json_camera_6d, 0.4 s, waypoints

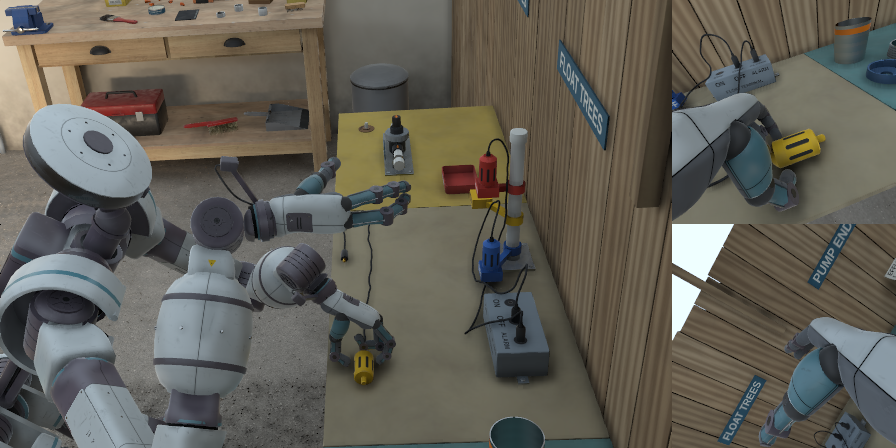R 48 -73 1309, 65 -46 60, 76 35 -55, 119, tips 21 -14 152, 30 130 154, 6 130 155. L 60 305 1778, 10 97 23, -99 8 9, 33, tips 23 -21 138, 24 -96 140, 9 -54 93. Base. Camera 1211, -7 -85 -53
{"right": {"position": [0.048, -0.073, 1.309], "rotation": [-0.044, -0.815, -0.578, 0.757, 0.350, -0.551], "gripper": 0.119, "thumb": [0.021, -0.014, 0.152], "index": [0.030, 0.130, 0.154], "middle": [0.006, 0.130, 0.155]}, "left": {"position": [0.060, 0.305, 1.778], "rotation": [-0.063, 0.241, -0.969, -0.993, 0.085, 0.086], "gripper": 0.033, "thumb": [0.023, -0.021, 0.138], "index": [0.024, -0.096, 0.140], "middle": [0.009, -0.054, 0.093]}, "base": [0.000, 0.000, 0.000]}

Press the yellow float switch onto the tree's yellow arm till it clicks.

{"right": {"position": [0.048, -0.073, 1.309], "rotation": [-0.044, -0.815, -0.578, 0.757, 0.350, -0.551], "gripper": 0.119, "thumb": [0.021, -0.014, 0.152], "index": [0.030, 0.130, 0.154], "middle": [0.006, 0.130, 0.155]}, "left": {"position": [0.060, 0.308, 1.778], "rotation": [-0.064, 0.240, -0.969, -0.993, 0.086, 0.087], "gripper": 0.034, "thumb": [0.023, -0.021, 0.139], "index": [0.023, -0.096, 0.140], "middle": [0.009, -0.055, 0.093]}, "base": [0.000, 0.000, 0.000]}
